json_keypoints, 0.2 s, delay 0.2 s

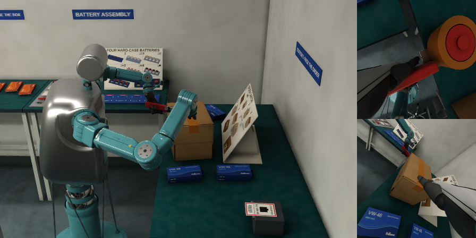R 530 -193 235, -2 -3 -100, 38 92 -4, 30, tips 56 104 74, 26 144 97, 4 153 102. L 457 409 53, 15 -94 -32, 9 -31 95, 0, tips 65 -96 79, 22 -39 75, 5 -41 69. Base. Camera 215 -1705 1066, 16 88 -45, 98 -18 -1
{"right": {"points": [531.5, -188.4, 355.2, 520.2, -215.5, 236.3, 539.1, -169.7, 234.4], "thumb": [55.8, 103.9, 74.5], "index": [26.4, 143.5, 97.2], "middle": [4.3, 153.5, 102.1]}, "left": {"points": [439.2, 521.2, 91.2, 457.8, 405.9, 62.2, 456.1, 412.1, 43.3], "thumb": [65.3, -95.7, 79.1], "index": [21.5, -39.2, 75.1], "middle": [4.9, -41.5, 68.6]}, "base": [0.0, 0.0, 0.000]}

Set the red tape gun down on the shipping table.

{"right": {"points": [532.3, -188.5, 354.8, 520.9, -215.5, 235.8, 539.8, -169.8, 233.9], "thumb": [56.7, 103.4, 74.1], "index": [26.7, 142.8, 97.8], "middle": [4.3, 153.0, 102.7]}, "left": {"points": [439.8, 520.8, 65.5, 458.2, 405.8, 34.8, 456.3, 412.3, 16.0], "thumb": [63.6, -95.8, 79.3], "index": [22.5, -40.2, 67.1], "middle": [5.5, -43.9, 61.6]}, "base": [0.1, 0.0, 0.000]}
